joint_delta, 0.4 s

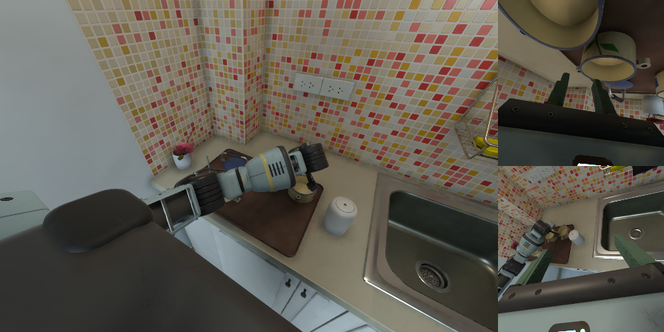R joints 37 99 26 141 102 -62 -128, 363 -269 1272, 73 36 -58, 28 -93 -24, 110. L joints 76 12 -55 70 8 -98 87, 657 201 920, 45 49 -75, -75 66 -3, 40. Torso joints 467. Base. Head 32 42. Camera 145 44 1392, 63 40 -67, 53 -85 0

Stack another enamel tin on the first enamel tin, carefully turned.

R500498499500500500499500 L506488497472502512487500 E500500
